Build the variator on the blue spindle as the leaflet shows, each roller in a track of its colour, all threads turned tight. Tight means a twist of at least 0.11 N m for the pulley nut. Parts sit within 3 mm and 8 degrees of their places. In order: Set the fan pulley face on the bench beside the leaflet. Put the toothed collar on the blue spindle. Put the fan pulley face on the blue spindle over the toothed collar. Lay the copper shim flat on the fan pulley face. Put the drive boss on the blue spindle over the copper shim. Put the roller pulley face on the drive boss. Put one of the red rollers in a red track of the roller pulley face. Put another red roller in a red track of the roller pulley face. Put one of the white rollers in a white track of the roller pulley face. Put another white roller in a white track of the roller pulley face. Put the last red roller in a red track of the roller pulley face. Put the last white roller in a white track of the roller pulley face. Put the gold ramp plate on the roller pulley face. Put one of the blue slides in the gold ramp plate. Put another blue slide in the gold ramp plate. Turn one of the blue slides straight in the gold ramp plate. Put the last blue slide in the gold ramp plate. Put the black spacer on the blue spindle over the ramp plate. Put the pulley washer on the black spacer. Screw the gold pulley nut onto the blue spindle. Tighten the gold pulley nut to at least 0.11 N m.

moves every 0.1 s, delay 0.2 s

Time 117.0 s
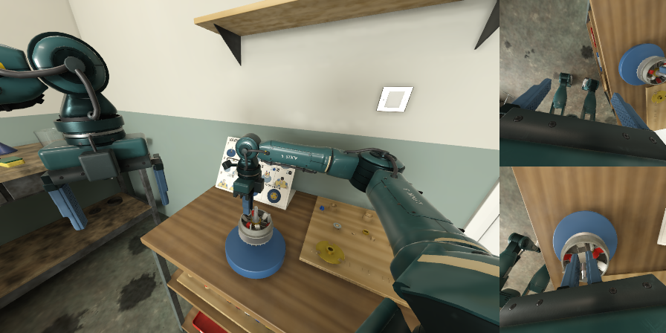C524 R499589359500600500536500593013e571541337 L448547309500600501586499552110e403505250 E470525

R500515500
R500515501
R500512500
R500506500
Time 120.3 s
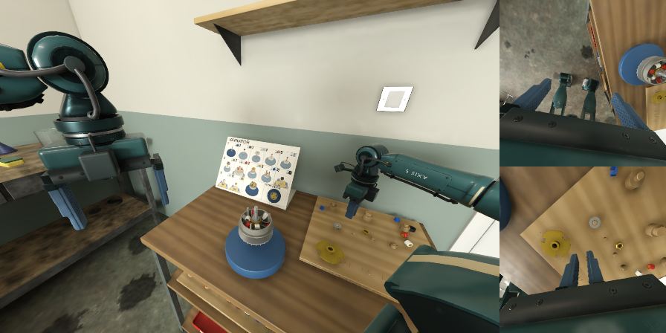C524 R589597365500600500577500563016e619544297 L448547309500600501586499552110e403504249 E470525

R554516503500509499500e503501493 Le499500500
R554516503500509499500
R554516503501509500500
R555517502500509500500
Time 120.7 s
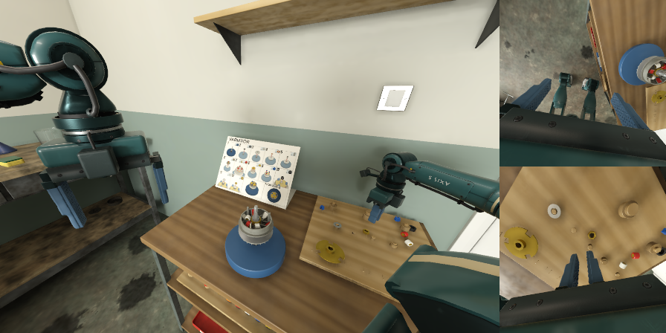C524 R611603367500600500585500552016e621545292 L448546309500600501586499552110e403505249 E470525

R554516503500509499500
R553515503501509499500
R545514503501508499500
R533514502500506499500
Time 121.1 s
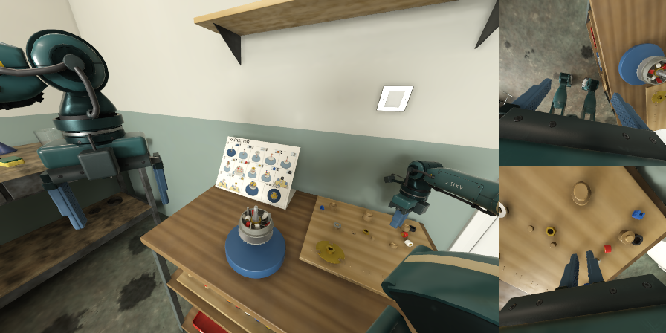C524 R633610368499600499591501541016e620545294 L448547309500600501586499552110e403505250 E470525

R519510502500503499500
R508505501
hold
hold
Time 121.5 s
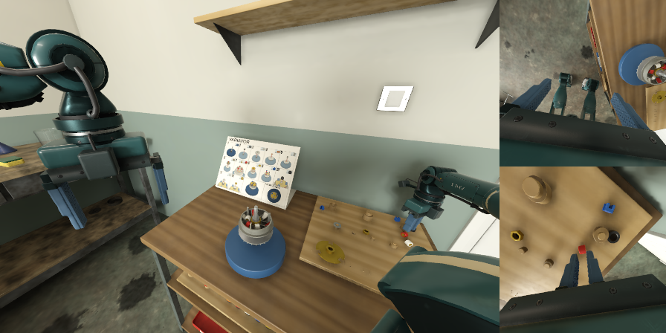C524 R645615369500600500594500534016e617545300 L448547309500600501586499552110e403505249 E470525

hold
R499507499500500500506
R498513499
R499515499
R500512500
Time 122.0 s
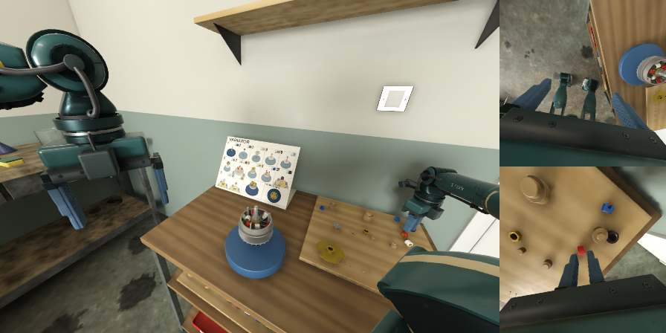C524 R645616369500600500594500534021e617546300 L448547309500600501586499552110e403505250 E470525

R500507500
hold
hold
hold
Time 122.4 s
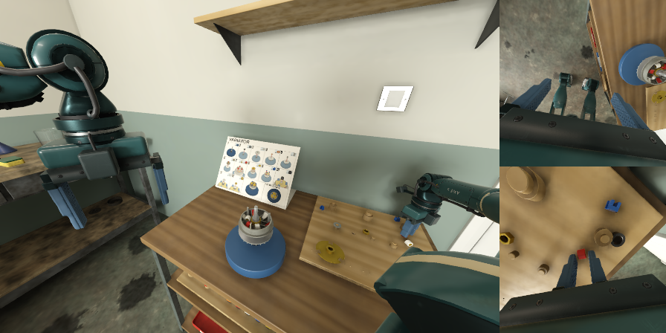C524 R645621368500600500594500535022e617546301 L448547309500600501586499552110e403505250 E470525

hold
R500500500500500500487
hold
hold
hold
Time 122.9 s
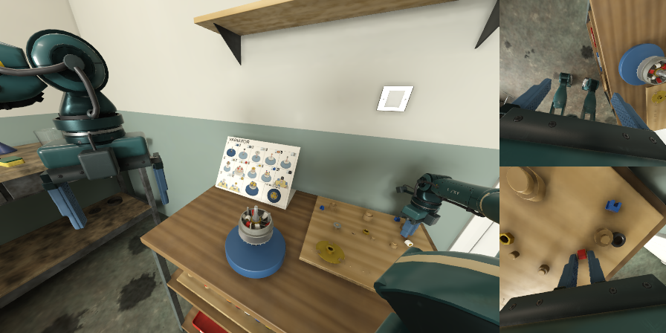C524 R645621368500600500594500535015e617546301 L448547309500600501586499552110e403505250 E470525

R499499500
R494491500500498500495
R486482499500497500500
R470479497500494500500
R456482495500492501500e510500477 Le499500500
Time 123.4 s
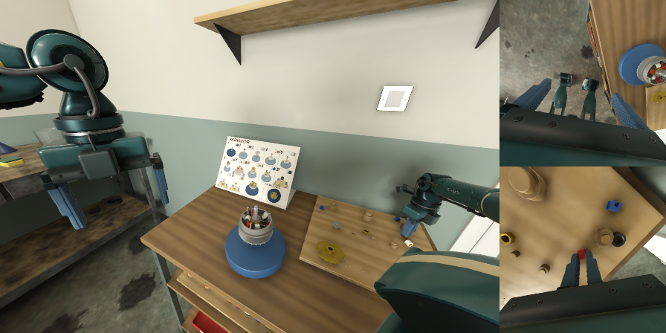C524 R643619368500600500593500536013e618545299 L448547309500600501586499552110e403505249 E470525

R447485495500490501500e508502481
R446486495500490501500
R446486495499490500500
R446485495499490501500
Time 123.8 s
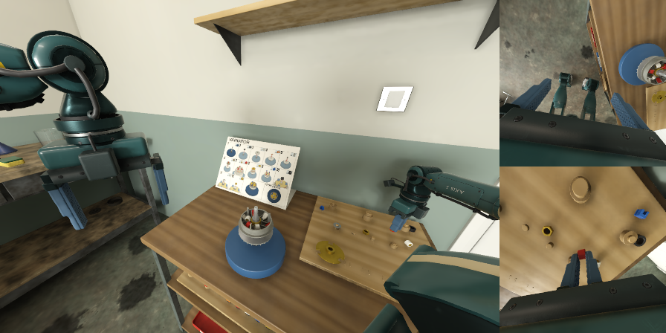C524 R629612367500600501589500545013e621546292 L448547309500600501586499552110e403505250 E470525

R446485495499490501500
R446486494500490501500
R446486495500490500500
R447485495499490500500e496502512
